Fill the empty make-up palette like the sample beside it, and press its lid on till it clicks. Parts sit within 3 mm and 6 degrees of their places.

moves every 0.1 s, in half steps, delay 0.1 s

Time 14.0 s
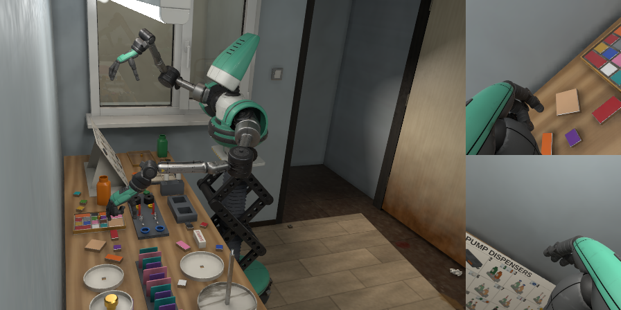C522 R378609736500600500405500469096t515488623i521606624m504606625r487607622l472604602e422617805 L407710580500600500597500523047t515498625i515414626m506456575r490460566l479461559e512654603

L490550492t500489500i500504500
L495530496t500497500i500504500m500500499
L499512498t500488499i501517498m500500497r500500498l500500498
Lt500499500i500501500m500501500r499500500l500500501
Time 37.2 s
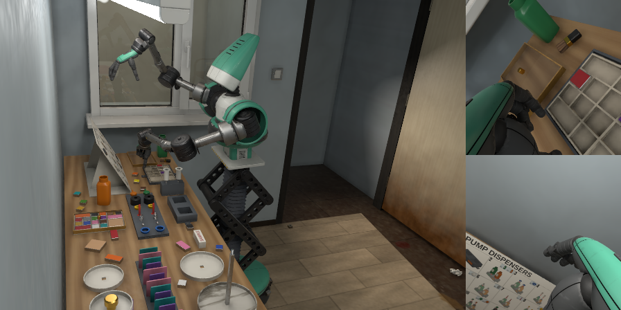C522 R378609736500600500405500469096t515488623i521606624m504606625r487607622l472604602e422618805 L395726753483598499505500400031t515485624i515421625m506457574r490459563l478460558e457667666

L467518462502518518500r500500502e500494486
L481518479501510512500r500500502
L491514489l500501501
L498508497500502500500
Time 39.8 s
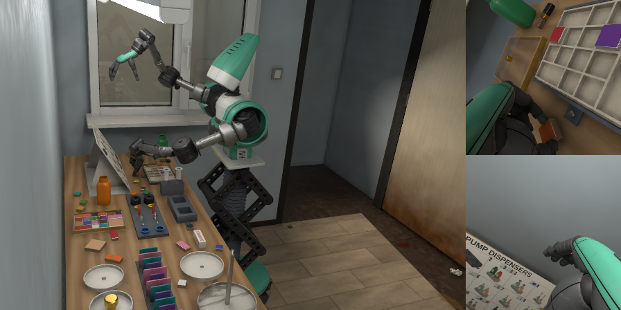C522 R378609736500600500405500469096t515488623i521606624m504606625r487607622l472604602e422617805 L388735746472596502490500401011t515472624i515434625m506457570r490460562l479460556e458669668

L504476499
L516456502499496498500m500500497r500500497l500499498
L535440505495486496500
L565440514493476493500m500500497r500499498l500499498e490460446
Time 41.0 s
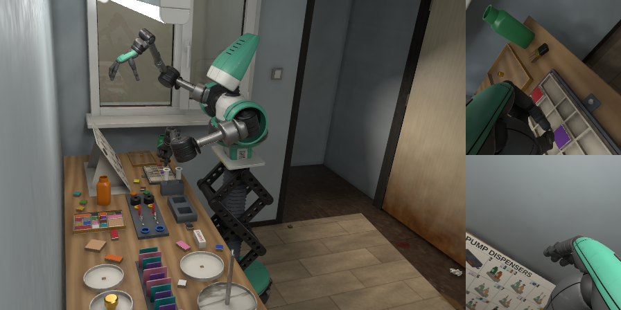C522 R378609736500600500405500469096t515488623i521606624m504606625r487607622l472604602e422618805 L428723753486598483528487405000t515463623i516442624m506457569r490460561l479460555e457663656

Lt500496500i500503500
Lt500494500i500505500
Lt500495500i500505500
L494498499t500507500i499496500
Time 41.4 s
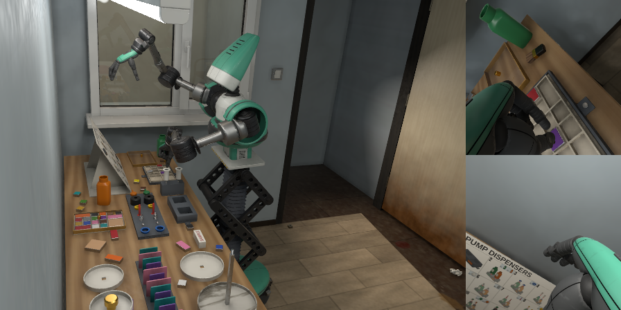C522 R378609736500600500405500469096t515488623i521606624m504606625r487607622l472604602e422618805 L428723753487598483528487405000t515460625i516444626m506456574r490460566l479461560e457663656

L479498497t500514500i499489500
L454496492505500497500t500519500i499483500
L427494489515500490500t500519500i499482500
L411492483522500483500t500514500i500486500
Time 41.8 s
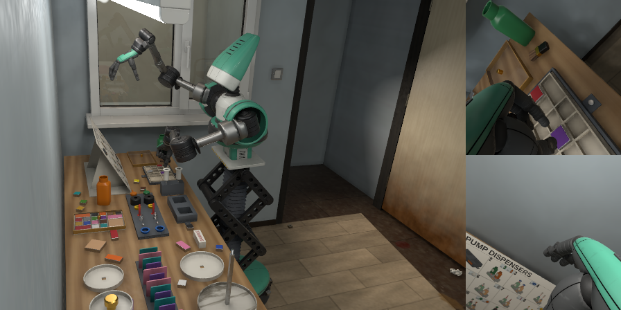C522 R378609736499600500405500469096t515488623i521606624m504606625r487607622l472604602e422618805 L422723752488598485528488405015t515474625i515432626m506456575r490460566l479461560e457663656

L414492483524500482500
L429492487520500487500
L452494494512500492500
L473496496505500497500
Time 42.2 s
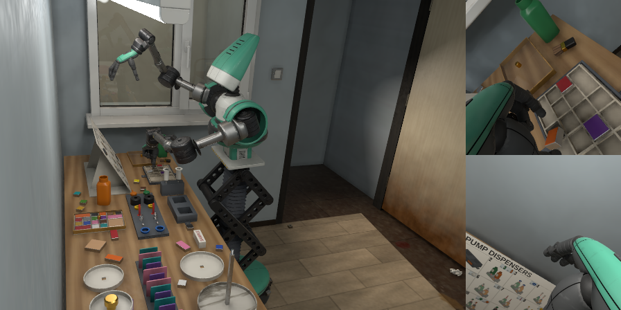C522 R378609736500600500405500469096t515488623i521606624m504606625r487607622l472604602e422618805 L407722750499600499527499404031t515485625i515421626m506456575r490460566l479461560e457665657

hold
L497500499
hold
hold
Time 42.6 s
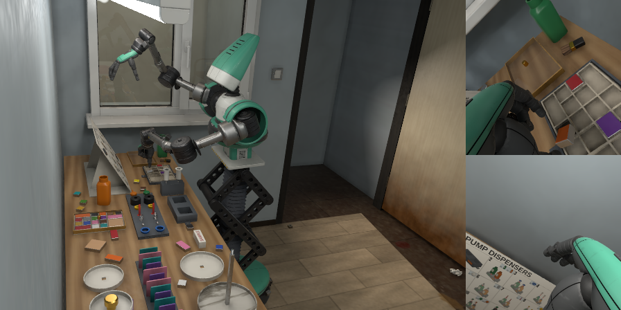C522 R378609736500600500405500469096t515488623i521606624m504606625r487607622l472604602e422618805 L405721749500600500527500404031t515485625i515421626m506456575r490460566l479461560e457665658

L501502502498492501500t500498500i499501500
L499504503496484501500t500495500i500503500
L501504504493472500500t501491499i501508499m501500498r500500498l500500498
L501504504490462499500t500499500i500501500m501500500r501500500l500500499e492482506
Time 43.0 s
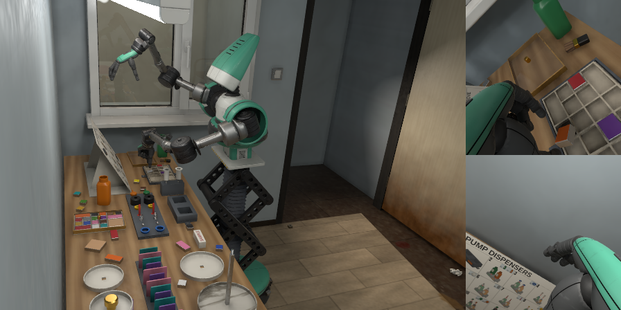C522 R378609736500600500405500469096t515488623i521606624m504606625r487607622l472604602e422618805 L404722750500600497537498407025t515481624i515424625m506456574r490460566l479461559e457664658

L499502503486450497500t500502500r500500501l500500501
L498502504483444497500m500500501r500500501l500500501
L499502506484440494500
L498502504484438494500t500501500
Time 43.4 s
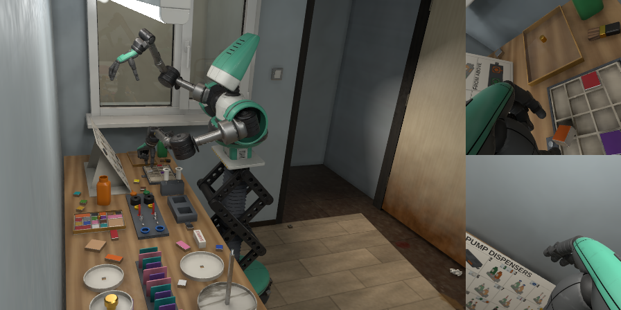C522 R378609736500600500405500469096t515488623i521606624m504606625r487607622l472604602e422617805 L404723750506599489567488427028t515483624i515423626m507456574r490460566l479461560e455661662

L497502502486438493500
L495502503487440492500
L495502503488440489500
L497502502489440488500
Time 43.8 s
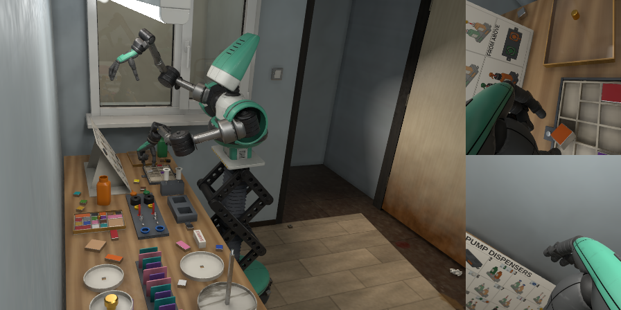C522 R378609736500600500405500469096t515488623i521606624m504606625r487607622l472604602e422617805 L404723751518597485590477462028t515483624i515423626m507456574r490460566l479461560e454661672

L498500501492446488500e495492549
L498500501493454490500
L497500499494464492500
L498500501496474493500
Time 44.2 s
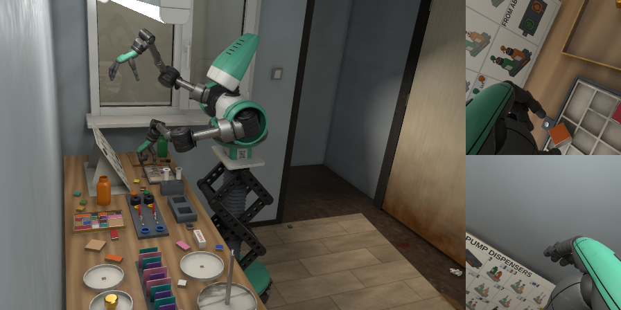C522 R378609736500600500405500469096t515488623i521606624m504606625r487607622l472604602e422618805 L404724751530595488595469495028t515483624i515423626m507456574r490460566l479461560e454660680

L498502501498484497500
L501502502499492498500
L501502502
hold
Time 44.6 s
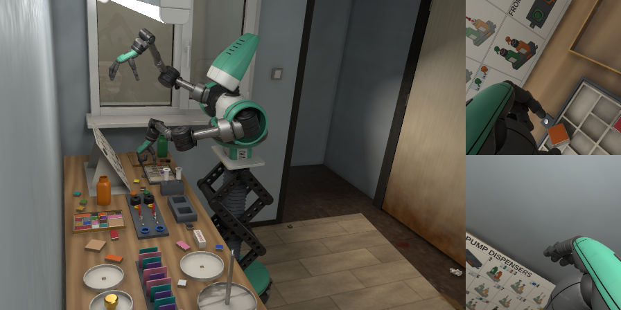C522 R378609736500600500405500469096t515488623i521606624m504606625r487607622l472604602e422618805 L404724751533594490595467503028t515483624i515423626m507456574r490460566l479461560e454660683

L500500500500500500500
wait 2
L502508499501502497500
L503516498
L505520497
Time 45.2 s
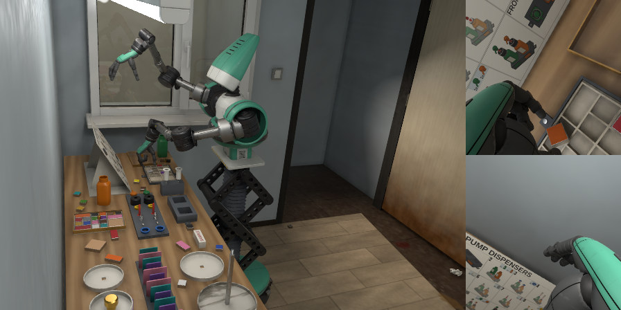C522 R378609736500600500405500469096t515488623i521606624m504606625r487607622l472604602e422618805 L405726751534594490594466502028t515483624i515423626m507456574r490460566l479461560e455661683

L504518495
L504516495
L504514495
L504512495
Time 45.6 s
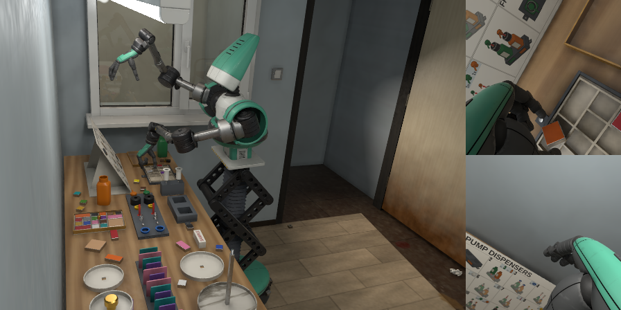C522 R378609736500600500405500469096t515488623i521606624m504606625r487607622l472604602e422618805 L405729750534594490594466502028t515483624i515423626m507456574r490460566l479461560e455663682

L504510495
L503506498
L502504499
hold
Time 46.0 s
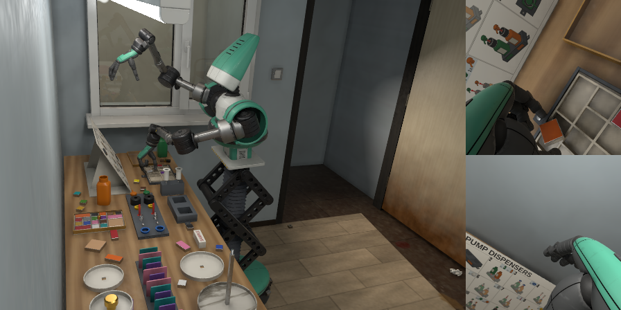C522 R378609736500600500405500469096t515488623i521606624m504606625r487607622l472604602e422618805 L406731750534594490594466502028t515483624i515423626m507456574r490460566l479461560e456664681

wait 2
Lt500495500i500505500
hold
Lt500495500i500506500
Lt500495500i500506500
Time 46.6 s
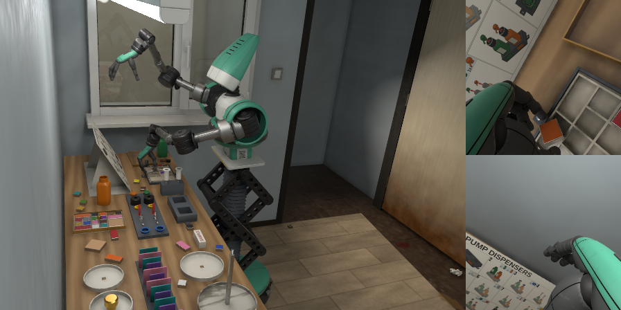C522 R378609736500600500405500469096t515488623i521606624m504606625r487607622l472604602e422618805 L406731750534594490594466502022t515479625i515427626m507456574r490460566l479461560e456664681

Lt500496500i500506500
Lt500496500i500506500
Lt500495500i500506500
Lt500495500i500504500
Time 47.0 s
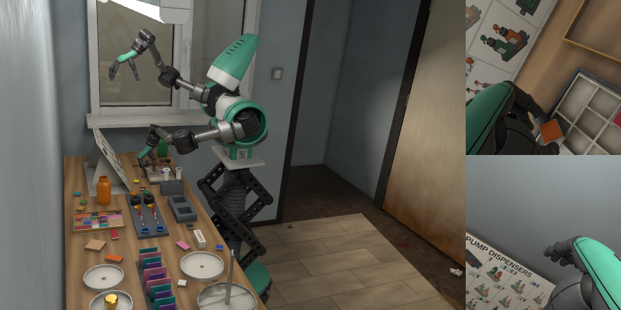C522 R378609736500600500405500469096t515488623i521606624m504606625r487607622l472604602e422618805 L406731750534594490594466502015t515475625i515433626m507456574r490460566l479461560e456664681

Lt500497499i500505499
Lt500493498i501509497m500500498r500500498l500500498
Lt501488497i502513496m500500497r500500497l501500497
Lt501488497i502511497m500500497r500500497
